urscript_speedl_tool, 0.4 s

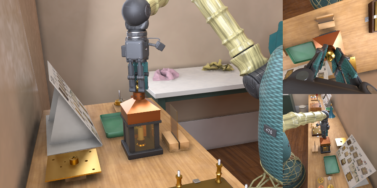R -17 230 876, -1 100 0, -29 0 -96, 24. Camera 462, -1 28 96, 100 4 0

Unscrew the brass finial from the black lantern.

speedl(in_tool([0.000, -0.001, 0.000, 0.01, -0.01, -2.13]), a=5)
rq_move(255)
